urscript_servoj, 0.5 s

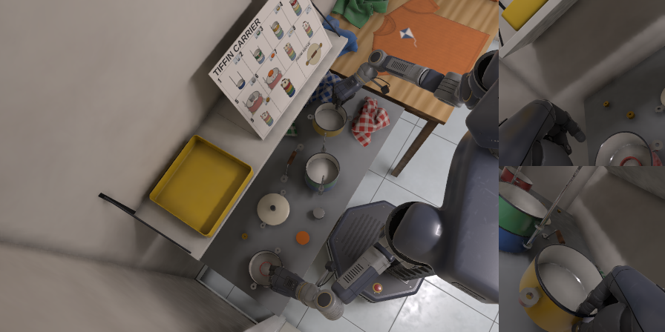R joints 63 32 -65 44 94 -66 -107, 472 -274 104, 15 26 -95, 46 83 30, 0, tips 11 40 125, 17 50 125, 6 45 63, -10 42 56, -22 41 51. L joints 76 -14 -1 99 54 -70 -81, 309 415 193, 30 3 -95, -95 -10 -30, 24, tips 15 -20 125, 15 -74 126, 6 -43 74, -10 -40 66, -21 -39 60. Torso joints 825. Base. Camera 207 446 1484, 29 -21 -93, -82 -55 -13
servoj([1.0935, 0.5666, -1.1316, 0.7660, 1.6365, -1.1569, -1.8728]) # right
rq_move(255) # right
set_thumb([0.011, 0.040, 0.125]) # right
set_index([0.017, 0.050, 0.125]) # right
set_middle([0.006, 0.045, 0.063]) # right
set_ring([-0.010, 0.042, 0.056]) # right
set_little([-0.022, 0.041, 0.051]) # right
servoj([1.3318, -0.2397, -0.0240, 1.7350, 0.9387, -1.2301, -1.4199]) # left
rq_move(192) # left
set_thumb([0.015, -0.020, 0.125]) # left
set_index([0.015, -0.074, 0.126]) # left
set_middle([0.006, -0.043, 0.074]) # left
set_ring([-0.010, -0.040, 0.066]) # left
set_little([-0.021, -0.039, 0.060]) # left
set_torso([0.825])
set_base([0.000, 0.000, 0.0000])

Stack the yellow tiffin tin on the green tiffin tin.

servoj([1.0695, 0.5709, -1.1228, 0.7233, 1.6647, -1.1554, -1.9055]) # right
set_thumb([0.023, 0.072, 0.110]) # right
set_index([0.022, 0.023, 0.111]) # right
set_ring([-0.010, 0.044, 0.055]) # right
set_little([-0.022, 0.042, 0.051]) # right
servoj([1.3334, -0.2401, -0.0241, 1.7130, 0.9457, -1.2186, -1.4399]) # left
set_thumb([0.015, -0.019, 0.125]) # left
set_index([0.015, -0.073, 0.126]) # left
set_ring([-0.010, -0.041, 0.066]) # left
set_torso([0.842])
set_base([0.000, 0.000, 0.0001])
